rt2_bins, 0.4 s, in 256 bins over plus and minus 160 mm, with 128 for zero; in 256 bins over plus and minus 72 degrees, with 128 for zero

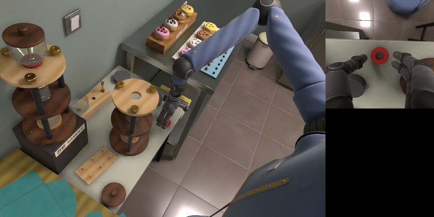R 631 -199 787, 0 1 -100, -17 99 1, 67, tips 0 -45 176, 15 44 178, -15 44 178. Camera 298 517 1816, 29 -56 -77, -75 -64 18

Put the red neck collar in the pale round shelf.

0 128 128 115 128 128 128 142 128 128 128 128 128 128 128 128 128
